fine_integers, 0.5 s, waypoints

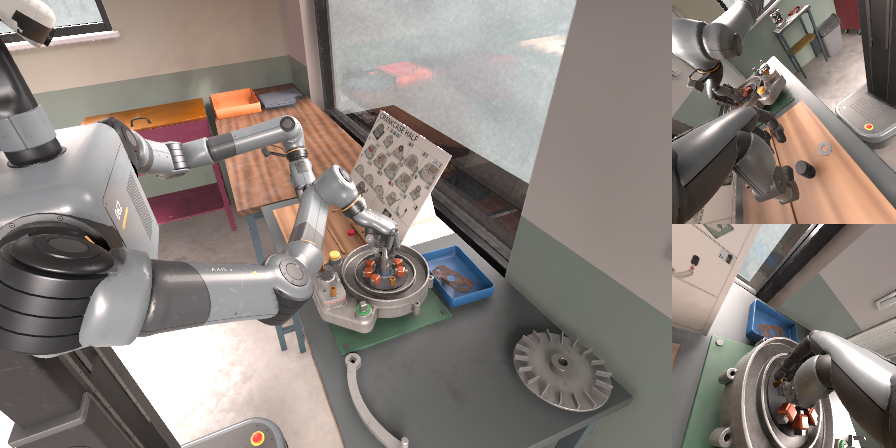R 602 68 95, -6 -18 -98, 84 -54 4, 0, tips 10 38 122, 24 53 124, 6 56 125, -14 42 56. L 484 381 102, -1 1 -100, -1 100 1, 21, tips 17 -20 108, 26 -72 109, 6 -44 75, -13 -40 67. Base. Camera 286 -576 702, 24 78 -58, 93 -35 -8
60167,6759,9527,26404,14443,-2103,0,997,3820,12224,2406,5321,12371,560,5615,12472,-1353,4246,5635,48389,38067,10233,94,-31343,-137,2120,1737,-2028,10764,2630,-7225,10864,560,-4371,7475,-1313,-4050,6663,0,0,0

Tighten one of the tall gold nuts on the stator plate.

60027,6544,10043,26441,14314,-2136,274,988,3682,12239,2406,5424,12372,560,5722,12474,-1339,4224,5671,48270,37983,10334,94,-31358,-155,2149,1743,-2003,10772,2615,-7243,10870,560,-4371,7408,-1304,-4041,6602,-5,0,-4
